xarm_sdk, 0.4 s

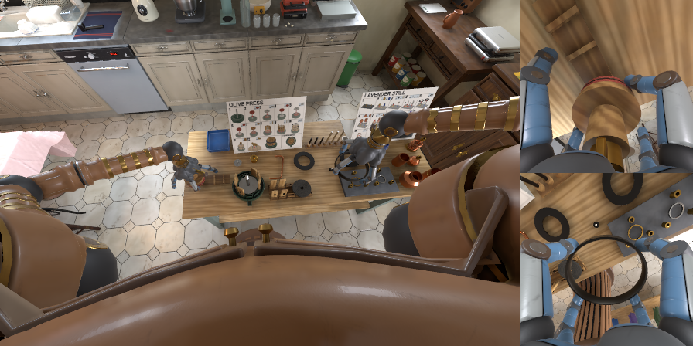R 421 -463 1022, 0 0 -100, -96 -27 0, 140, tips 0 -79 179, 79 0 179, 0 80 179, -80 0 179. L 516 303 842, 0 0 -100, -95 -30 0, 93, tips 0 57 178, 117 0 176, 0 -56 179, -117 0 177. Base. Camera 97 -7 1743, 42 -5 -91, -11 -99 0
right.set_servo_cartesian([421.2, -462.8, 1021.9, 180.0, 0.0, -74.4])
right.set_gripper_position(610)
right.move_thumb(0.0, -79.3, 179.1)
right.move_index(79.4, 0.2, 178.8)
right.move_middle(0.2, 80.4, 179.1)
right.move_ring(-80.0, -0.2, 178.9)
left.set_servo_cartesian([516.1, 303.0, 841.8, 179.9, 0.0, -72.6])
left.set_gripper_position(407)
left.move_thumb(0.0, 56.8, 178.4)
left.move_index(116.5, 0.0, 176.3)
left.move_middle(-0.5, -56.2, 178.9)
left.move_ring(-116.6, 0.1, 176.8)
base.move(0.0, 0.0, 0.0)

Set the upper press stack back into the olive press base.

right.set_servo_cartesian([421.0, -462.8, 1022.6, 180.0, -0.1, -74.4])
right.set_gripper_position(545)
right.move_thumb(-1.0, -61.3, 177.7)
right.move_index(45.4, 3.3, 174.8)
right.move_middle(-1.8, 43.5, 175.1)
right.move_ring(-42.0, 2.9, 174.0)
left.set_servo_cartesian([516.1, 303.6, 880.4, 179.9, 0.0, -72.6])
left.set_gripper_position(342)
left.move_thumb(0.0, 23.6, 165.9)
left.move_index(115.2, 0.0, 176.9)
left.move_middle(0.1, -10.1, 158.9)
left.move_ring(-115.9, 0.1, 177.3)
base.move(0.1, 0.0, 0.0)
